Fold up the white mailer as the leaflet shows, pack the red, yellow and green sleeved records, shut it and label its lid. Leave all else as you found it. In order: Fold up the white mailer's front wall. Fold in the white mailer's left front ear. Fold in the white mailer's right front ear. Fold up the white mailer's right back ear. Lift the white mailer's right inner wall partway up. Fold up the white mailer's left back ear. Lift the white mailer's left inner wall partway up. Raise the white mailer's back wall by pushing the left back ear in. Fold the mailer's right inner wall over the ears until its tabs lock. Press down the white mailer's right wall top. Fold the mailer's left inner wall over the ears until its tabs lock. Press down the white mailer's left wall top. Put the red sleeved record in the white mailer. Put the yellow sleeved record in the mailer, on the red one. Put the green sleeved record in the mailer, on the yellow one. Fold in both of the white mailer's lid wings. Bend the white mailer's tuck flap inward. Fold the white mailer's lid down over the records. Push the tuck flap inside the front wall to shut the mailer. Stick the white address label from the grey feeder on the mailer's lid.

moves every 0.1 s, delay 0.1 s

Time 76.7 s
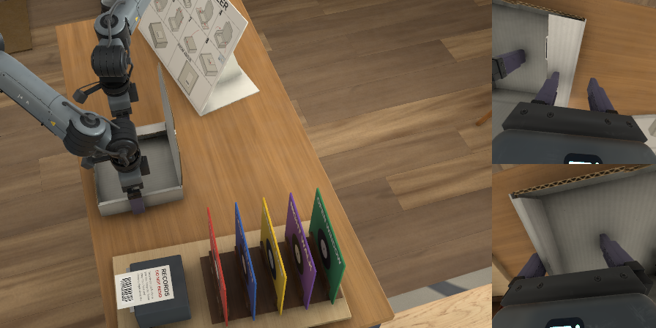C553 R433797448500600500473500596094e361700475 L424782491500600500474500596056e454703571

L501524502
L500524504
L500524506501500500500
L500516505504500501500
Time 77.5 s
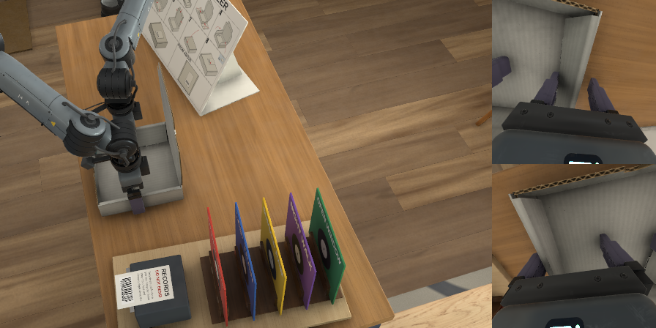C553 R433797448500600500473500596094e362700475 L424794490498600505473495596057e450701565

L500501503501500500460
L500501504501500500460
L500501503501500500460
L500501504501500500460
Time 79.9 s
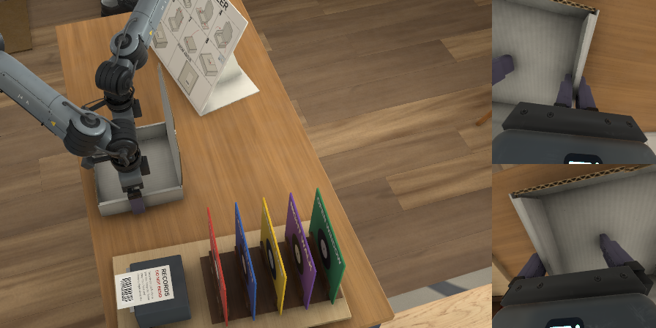C553 R433797448500600500473500596094e361700475 L424794490500600500474500596013e460703565

L500511503508499502500
L500516503
L500518502
L501514502502499500500
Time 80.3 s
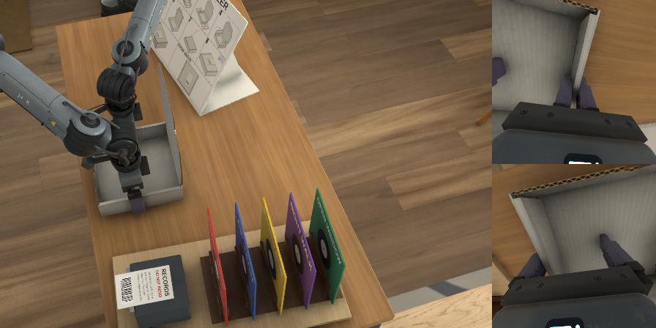C553 R433797448500600500473500596094e362700475 L424795491497600509474490596016e456702562

L502507502
L502500502502500500511
L502498502
hold
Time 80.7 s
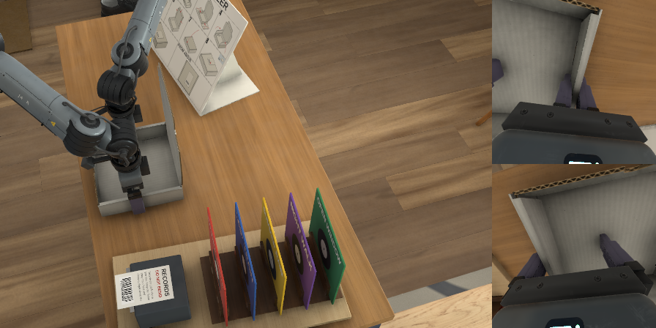C553 R433797448500600500473500596094e362700475 L424796491497600509474491596015e456702562

hold
R499508500
L500491499497499499500
L501478497490500497500
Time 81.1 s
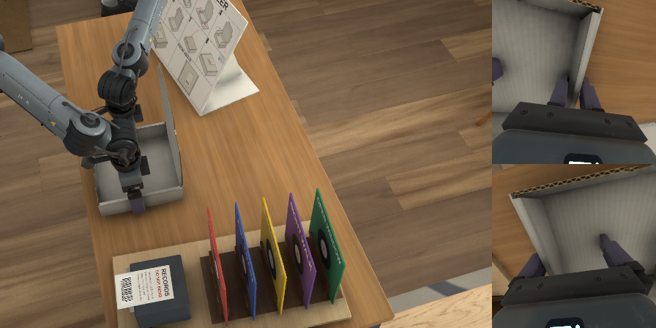C553 R433797448500600500473500596094e361700475 L424796491497599511474489596026e456702561

L501471500491500497500
L500471502
L501481494
L504494486
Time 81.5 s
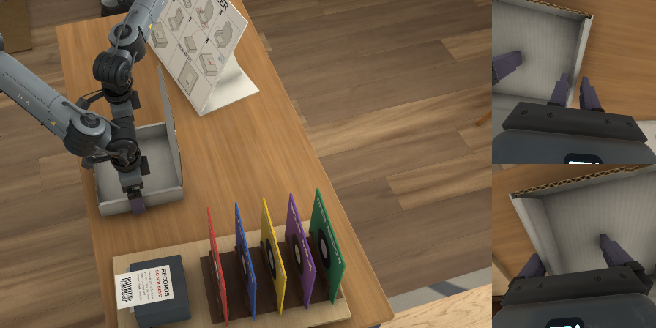C553 R433797448500600500473500596094e361700475 L425784490500600500473500596026e461703569

R499498500 L504503487e500499487
R499483500 L501508495
R501466500498500499500 L501512500
R501457497501500500500 L500514500
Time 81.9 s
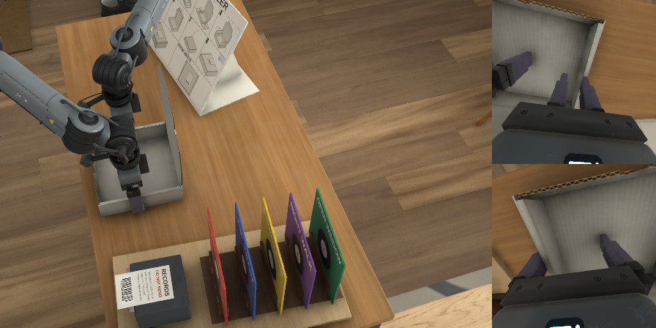C553 R433794448501600498473502596094e359700476 L426784486500600500473500596026e461703565

R500468496502500501500 L500515501
R499487498 L500514502499500500500
R498497499
hold
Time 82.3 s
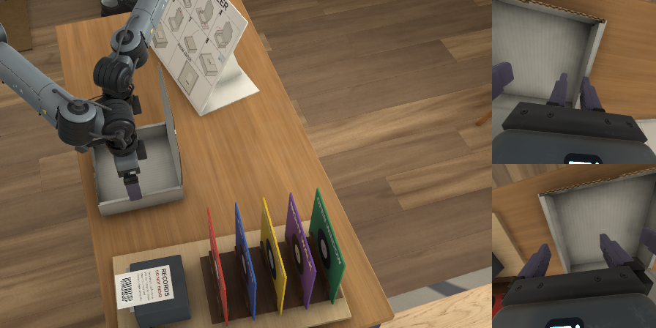C553 R434781448500600500473500596094e361702482 L426785485500600502473498596028e460702564

hold
R499497500e500497501 L499510502e502497499
R499490500e500489501 L499503502e502489499
R499482500e500482501 L499493501e502482500
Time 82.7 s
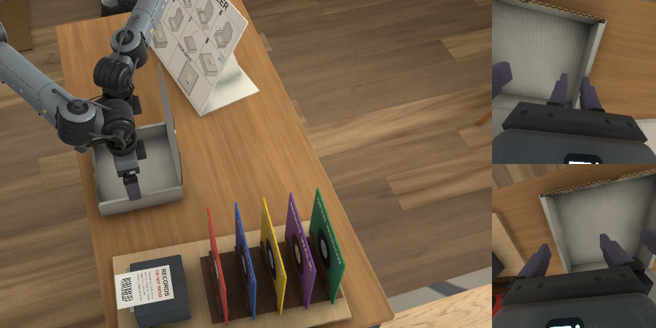C553 R433780447500600500473500596094e361701483 L426785486500600502473498596027e460702564

R499476500e500479502 L500482500e502479502
R500475500e501479502 L501476499e502479502
R501479500e500479500 L500478500e501479501
R500486500e498478496 L500485500e500479498
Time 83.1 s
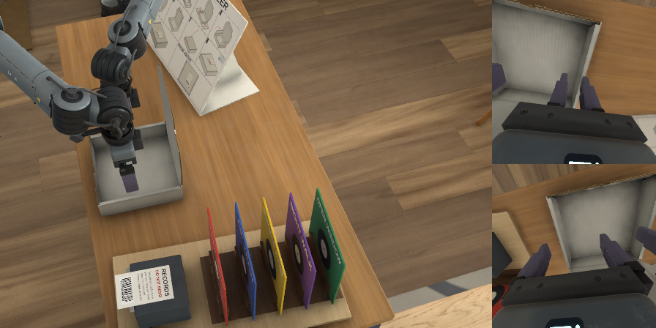C553 R433771447500600500473500596094e361693484 L426778486500600500473500596026e460694564

R500494500e498486495 L500494500e500487498
hold
hold
hold
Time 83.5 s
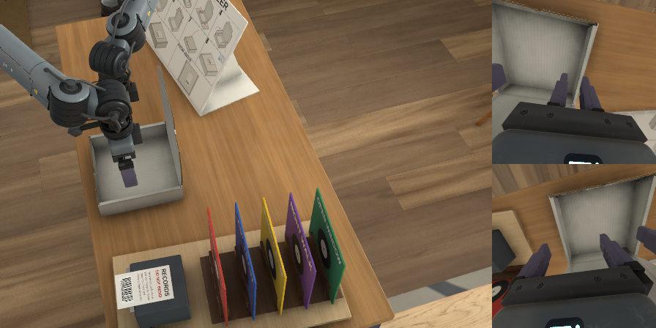C553 R433767447500600500473500596094e361687482 L426774486500600500473500596026e460688563

hold
R501478500499506495460 L500477500500504499497
R503456499497512491460 L501455500499509497500
R502448499496514490460 L500447500499511497500
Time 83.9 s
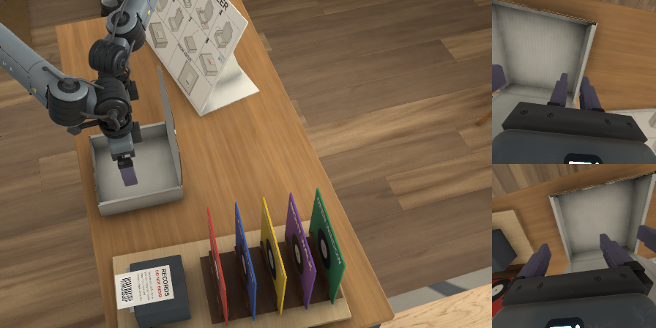C553 R434760447505600499479502598094e360688490 L426767485501600499477501597026e463689566

R503449498496513490460 L501448500499510497500
R503451495496513490461 L501447500500510497500
R504455491496514490500 L502447500500510496500
R506461485496514490500 L503447499499511496500
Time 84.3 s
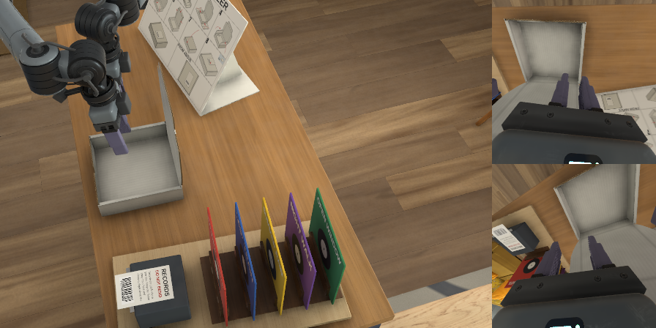C553 R435741446518598491498509600046e365689506 L426747486505600498491503600023e465689567

R508467479496514490500 L507448499499512496500e500500497
R511474471497514489500 L516452502499513496500
R513481464497514489500 L527458504499513495500
R517488458496514489500 L540470505499513495500
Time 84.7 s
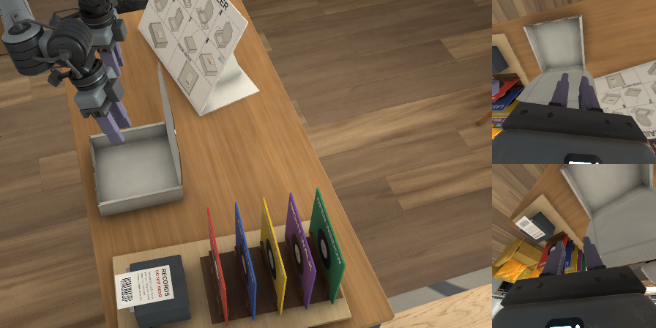C553 R438726437530594481521513597036e373688512 L430725486510599494509505599023e466689567

R517494453496514490500 L547482506499513496500
R517497450496513490500 L551492508500513496500
R518498450496513489500 L554497508500512495500
R517498449496513489500 L553499507499511496500
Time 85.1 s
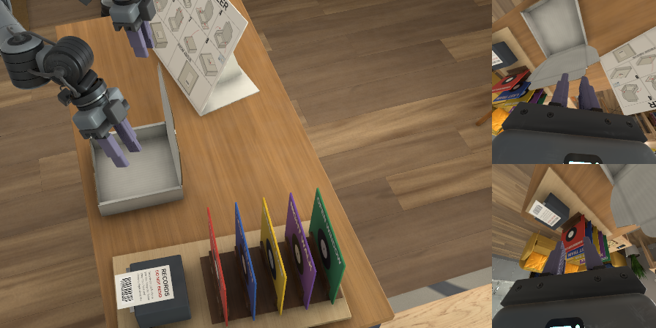C553 R446723418539587469542513590036e364689494 L449716489514599490529505596023e472689574

R518499449496513490500 L553500508499511496500
R518499450496514490500 L553500508499511496500e503498524
R517498449495514489500 L553500508499511496500e497498521
R516499449495513490500 L552500508499511496500
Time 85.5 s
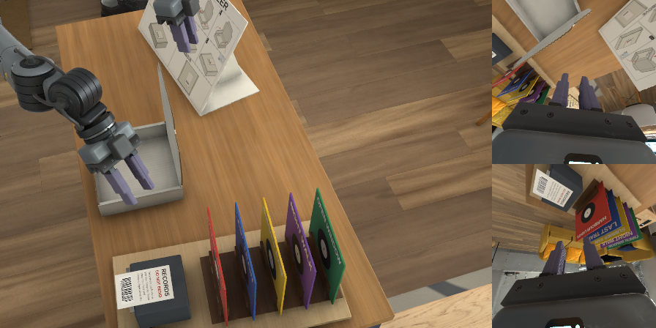C553 R454722395544578456561509578036e364687480 L473715492518597486545505589023e475689585

R517499449496513490500 L552500508499511496500
R517498449496514490500 L552500507499511496500
R515499453496513490500 L552500507498511496500
R510500472497507494500 L552499507498511496500
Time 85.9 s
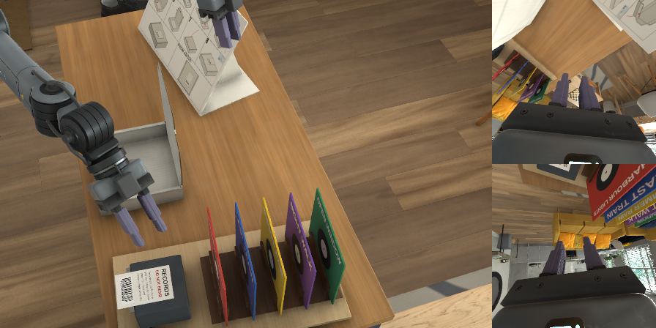C553 R461721373545568442577503564036e373685469 L496715496520596481560503580023e470688591

R504500491499502498500 L552500507499511496500
L552500507499510496500
L548499507499510496500
R500501501 L529499504
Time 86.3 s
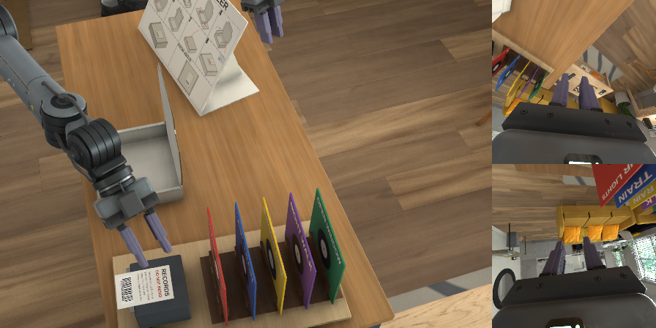C553 R463721365545564438581500558036e377683466 L519715499522595476572501569023e460689585

L509500500500502499500
hold
R500500500
hold
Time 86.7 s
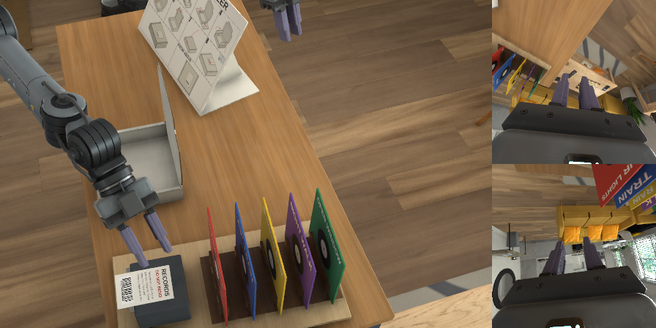C553 R463721365545564438581500559036e377684466 L526715500522594474576500565023e458689579

hold
R501500500 L500499499
R502500499 L500499498
hold
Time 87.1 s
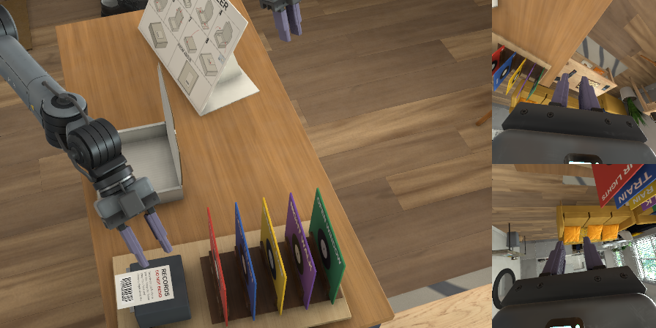C553 R463721365545564438581500559036e377683466 L526715500522594474576500565023e458689580

hold
hold
B500503499
B502509495
B504518490
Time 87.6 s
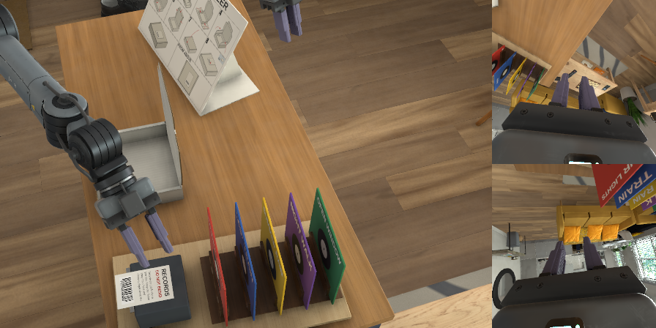C553 R464721365545564438581500558036e377683466 L526715500522594474576500565023e459689580

B506528484
L501500501 B508537479
B510544475
B512550471
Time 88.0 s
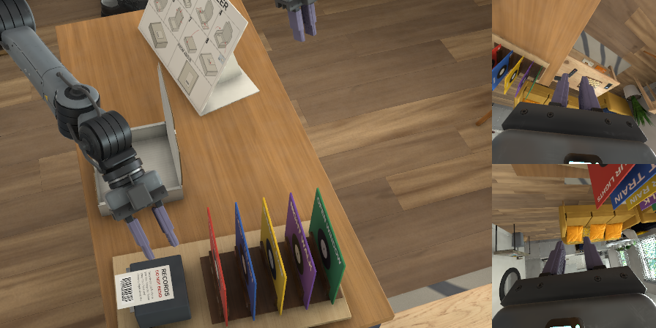C553 R466721369542564436584500554036e384683473 L536715500521594473579500561023e471689583

B513556468
B514561465
B515564463
B516566462
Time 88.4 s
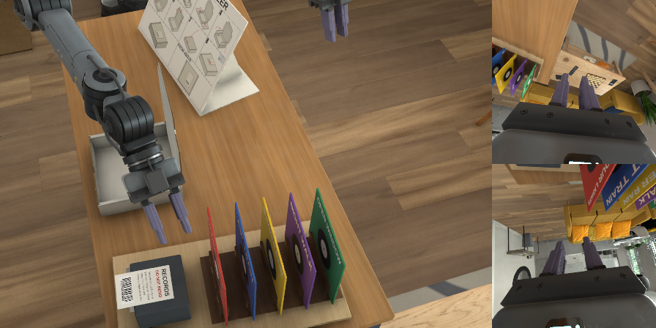C553 R471721376535564432589500545036e400683487 L554715500518594471585500552023e496689588

B516566463
B516565463
B515562464
B514558466
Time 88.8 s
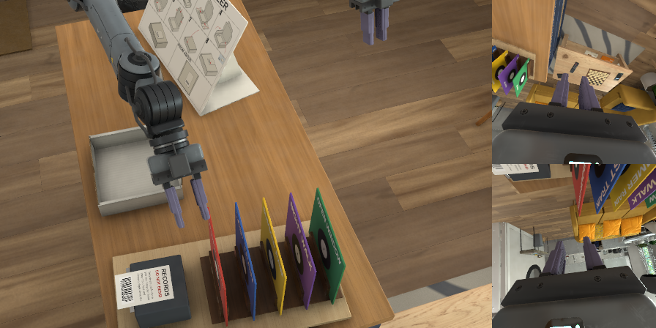C553 R479721384527564428594500535036e420683502 L575715497515594469591500542023e528689592

B513553470
B511548473
B509540477
B507532481
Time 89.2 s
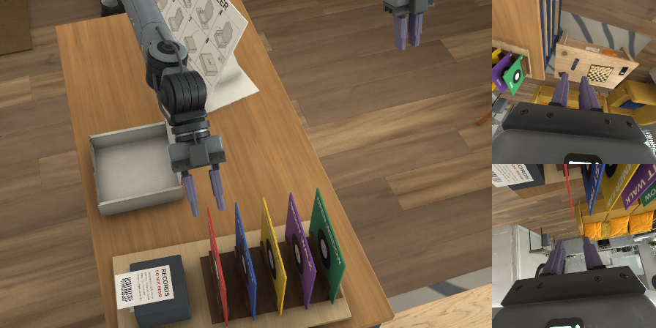C553 R485721389520564426597500526036e438683512 L591715492512594468594500534023e554689591

B505523487
B503514492
hold
hold
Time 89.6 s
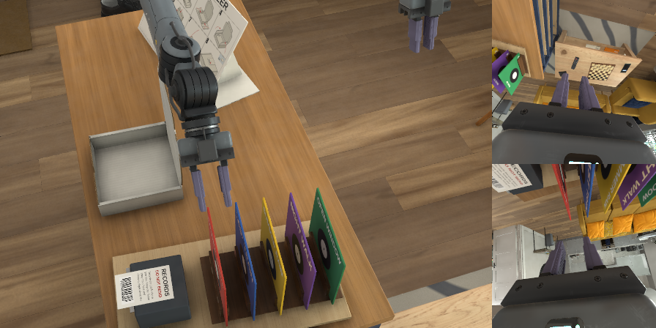C553 R487721391517564425597500522036e446683517 L597715490510594468595500530023e566689590

hold
hold
hold
hold
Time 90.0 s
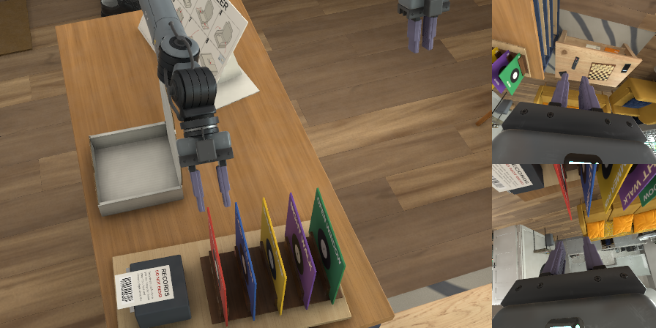C553 R487721390517564425597500523036e446683517 L597715490510594467595500530023e565689590

R499518500
R498536501
R498543502500501500500
R498541500
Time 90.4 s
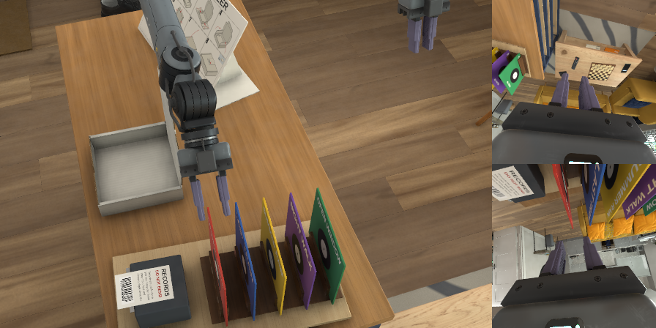C553 R486731391517564425597500522036e447683516 L597715491510594468595500530023e566689590

R499541500500501500500
R498540501
R499533501
R499524500
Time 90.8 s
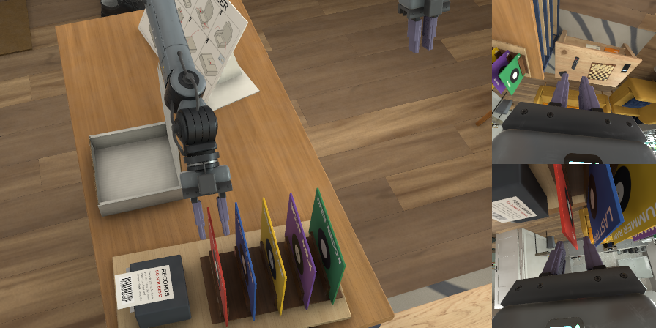C553 R486749391516564425598500521036e450682514 L597715491510594467595500530023e566689590

R500513500
hold
hold
R500500501500500500464
hold
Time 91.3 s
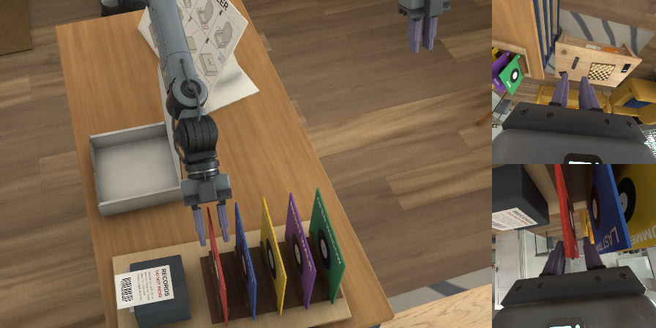C553 R486753391516564425598500521036e452681511 L597715490510594467595500530023e566689590

hold
hold
hold
hold
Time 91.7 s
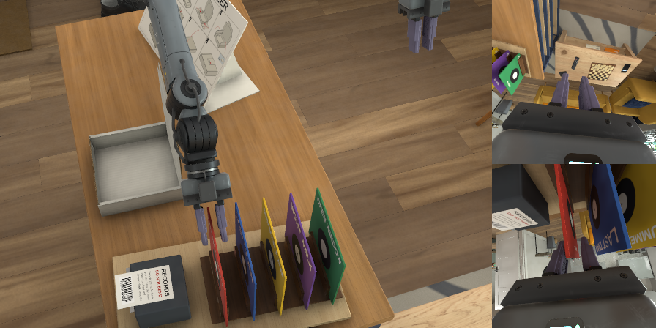C553 R486753391516564425598500521021e452682511 L597715490510594467595500530023e566689590

hold
hold
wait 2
R500480500
R500459500
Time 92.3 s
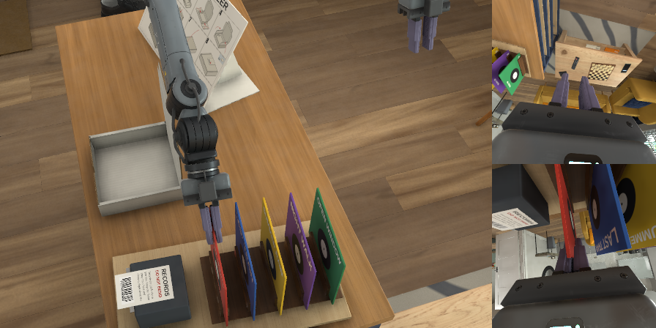C553 R486753391516564425598500521008e452682511 L597715490510594467595500530023e566689590

R499451499500500500500
R496452498
R490454497
R481459497
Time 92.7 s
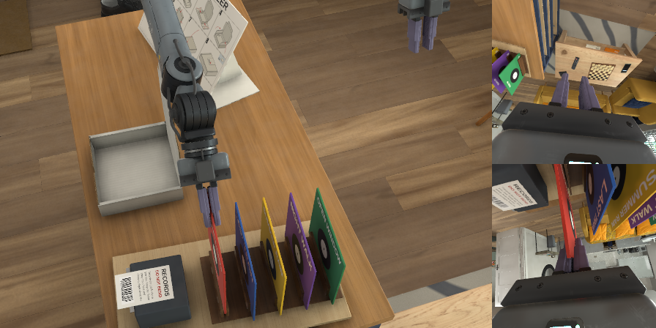C553 R485734391516564425598500521008e447683517 L597715490510594468595500530023e565689590

R467476503500499497500
R455494510501498494500
R450502516502497493500
R451502518502497493500
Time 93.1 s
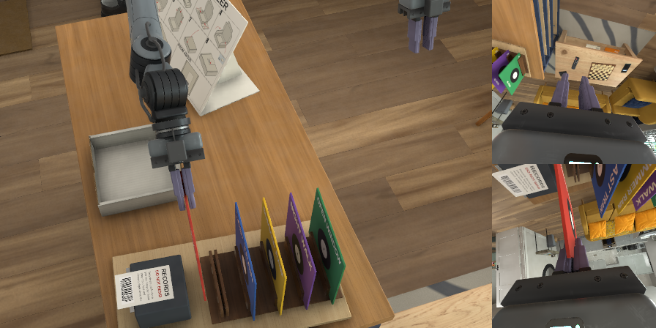C553 R472723392520564426597496522008e440684521 L597715490510594467595500530023e565689590

R455503524502498492500
R459505532502499492500
R466506539502499492500
R472506543502499492500
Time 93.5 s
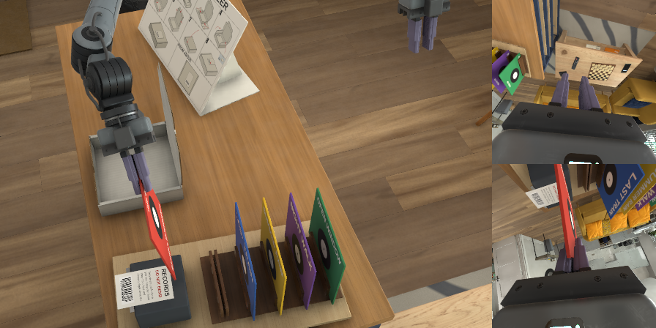C553 R451724403529564429595484525008e431684530 L597715490510594467595500530023e565689590

R476507546502500492500
R479508548502500492500
R482509549502500493500
R484510549502500494500
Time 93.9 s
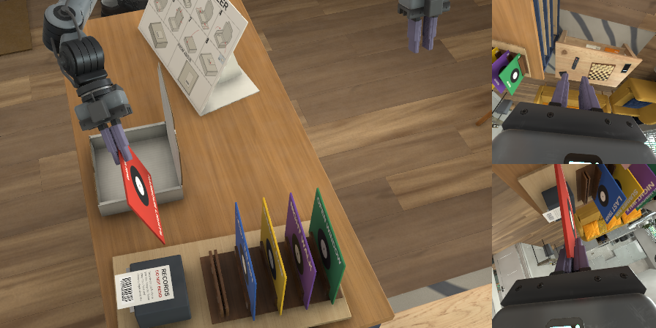C553 R440727424537562431593472525008e425684546 L597715490510594468595500530023e565689590

R486513550501500494500
R487514550501500495500
R488515550501500496500
R489515549501499496500
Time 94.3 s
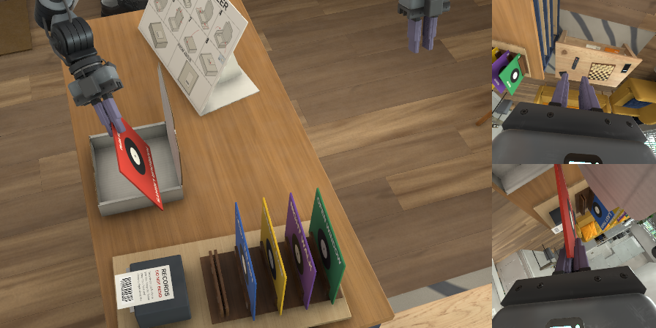C553 R434733446542560432590463524008e424682564 L597715491510594468595500530023e565689590

R490516550501499497500
R490516546501500497500
R494510529
hold
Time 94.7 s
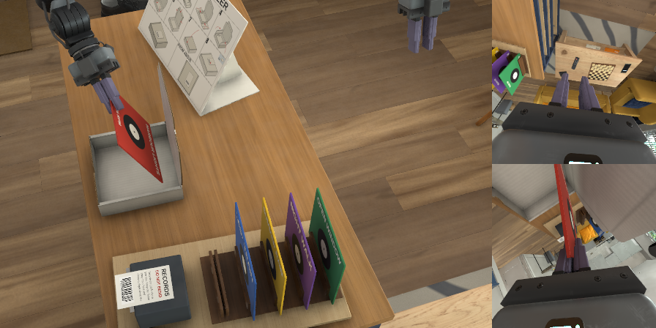C553 R429739467546559433588458524008e424677579 L597715491510594468595500530023e565689590

hold
hold
R500500500
hold
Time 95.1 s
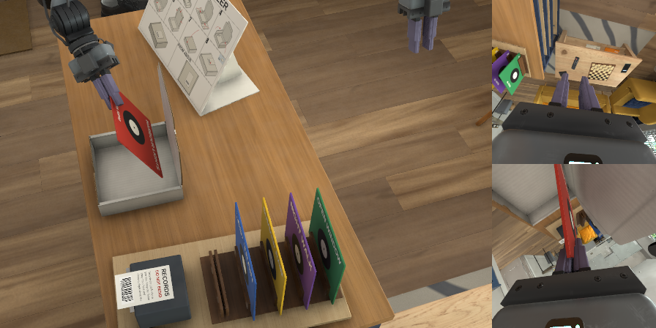C553 R429740470546559433588458523008e424677581 L597715490510594467595500530023e566689590

hold
R500500499
hold
hold
hold
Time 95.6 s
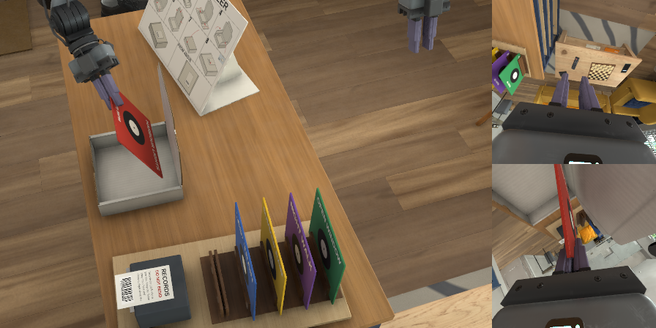C553 R429740469546559433588458523008e424677580 L597715490510594467595500530023e566689590

R505516502
R512533505
R517539506
R515536505e514508492
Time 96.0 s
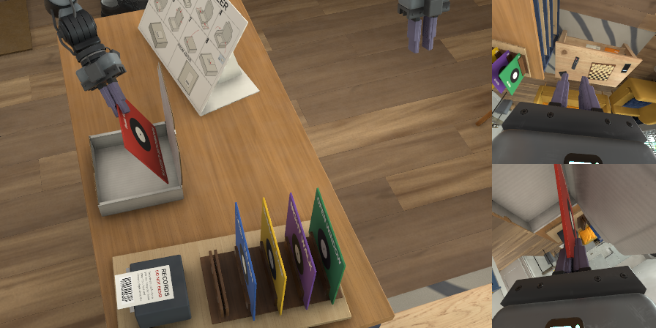C553 R432750471546558433587458524008e426678579 L597715490510594467595500530023e566689590

R509527503
R505517501500500500540
R501507500500500500540
R500502500500500500540
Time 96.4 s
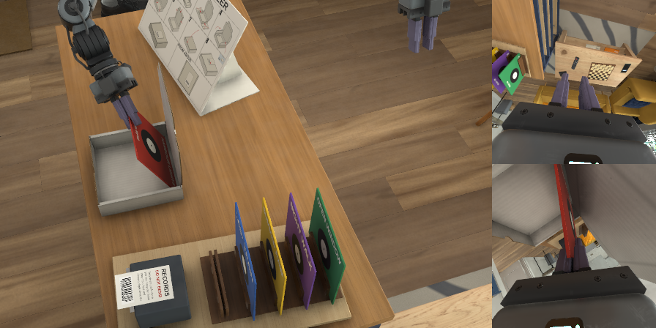C553 R436760472546558433587458524008e430681576 L597715490510594467595500530023e566689590

R500500501500500500540
R500500501500500500540
hold
R500500500
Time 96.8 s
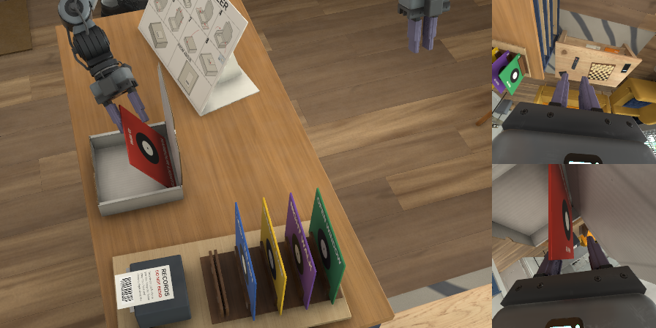C553 R436760472546558433587458524056e430681576 L597715490510594467595500530023e566689590

hold
R498501499
R491509497500500501500
R483518494500500503500
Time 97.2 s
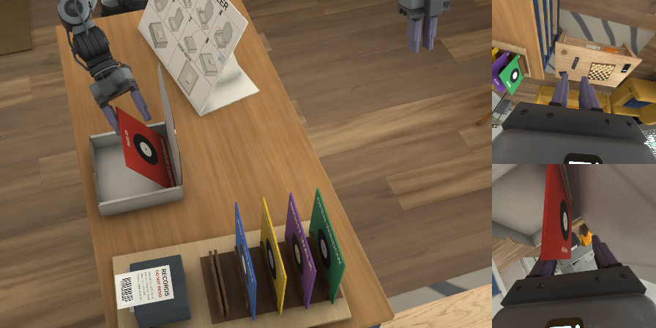C553 R435761472546558433588458524066e430681576 L597715491510594467595500530023e566689590

R479522493499500505500
R479523494498500508500
R480525495497500510500
R482526495497500511500
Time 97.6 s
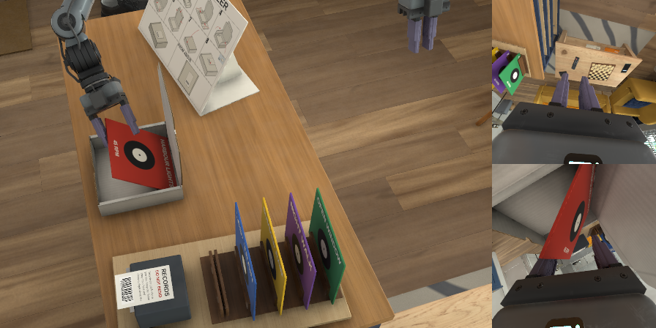C553 R426771469541561432591467525066e426682569 L597715490510594467595500530023e566689590

R484527496497500512500
R486527497497501512500
R491525498498501510500
R494520498499500508500
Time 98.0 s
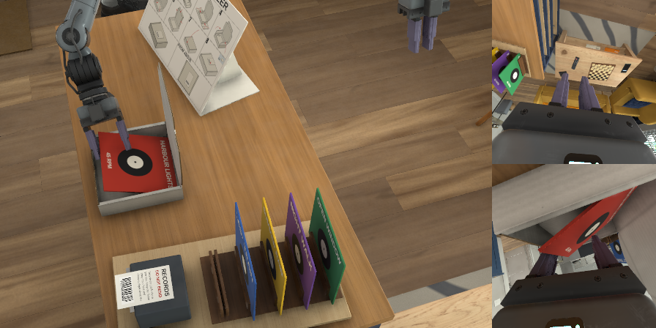C553 R419782467530563428595484526066e425683562 L597715490510594467595500530023e566689590

R496507499499500505500
R497493500
R497480500
R496472499
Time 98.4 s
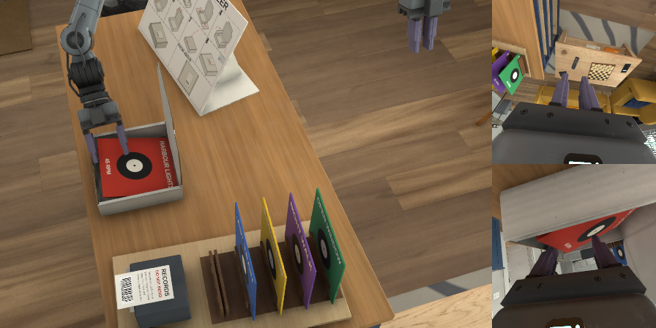C553 R418783467526564428596490526066e425683560 L597715491510594468595500530023e566689590

R497480499
hold
R500499499
hold
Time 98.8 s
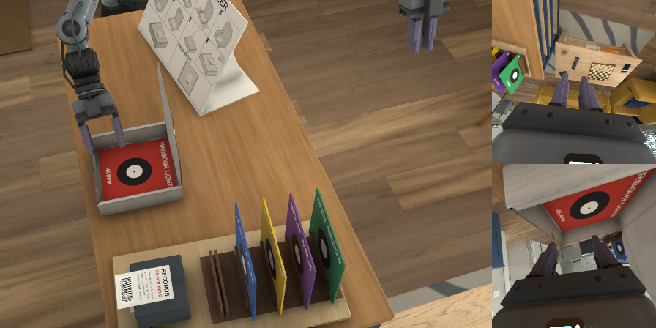C553 R417777466526564428596490526065e425682566 L597715490510594467595500530023e566689590

hold
hold
R503480492500500500471
R505461481
R507461469500501501500
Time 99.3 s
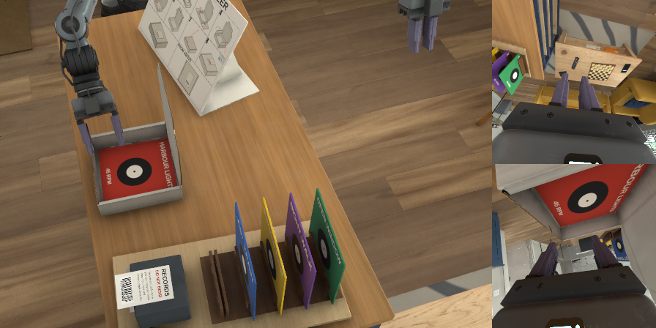C553 R418771464526564428596490526065e425682568 L597715491510594468595500530023e566689590

R510469460499501502500e507506488
R514474454499501502500
R515476453
R517478453500501501500
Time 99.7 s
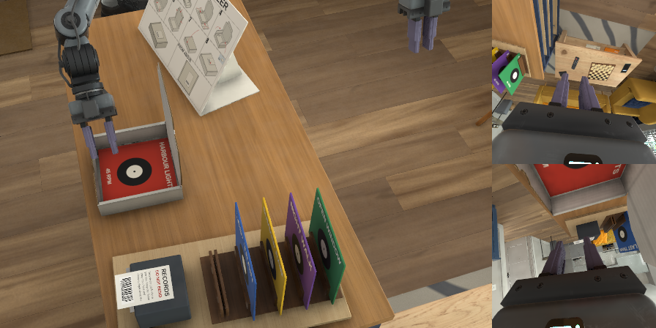C553 R422757446524564427597492524036e427683564 L597715490510594467595500530023e566689590

R520480454499501502500
R523481454
R525483455500500501500
R526484455500500502500
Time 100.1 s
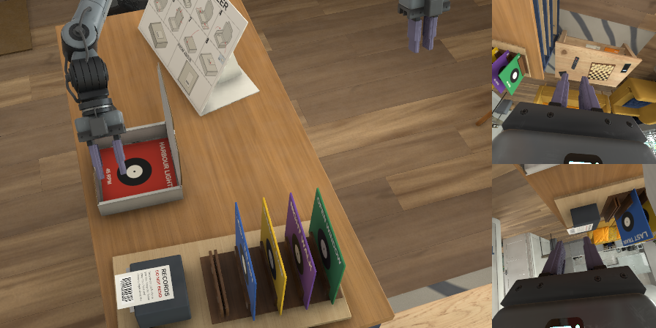C553 R432748426522564426597494524036e430686551 L597715491510594467595500530023e566689590

R527485456500501502500
R528485457
R529485458500501501500
R533486461e521498467
